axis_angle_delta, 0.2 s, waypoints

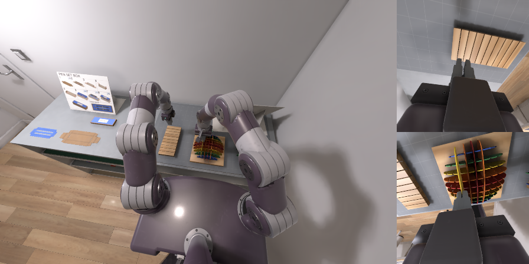R 429 43 149, 0 0 -100, -1 -100 0, 1. L 536 287 136, 1 1 -100, -100 1 -1, 8. Base. Camera 13 12 866, 54 8 -84, 15 -99 0

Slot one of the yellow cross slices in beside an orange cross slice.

right position: 0.0 0.0 -1.3; rotation: 0.52 -0.85 0.08 0.1; gripper: 0.0
left position: 0.0 0.0 0.0; rotation: 1.00 0.09 -0.02 0.1; gripper: 0.9
base: 0.0 0.0 0.0
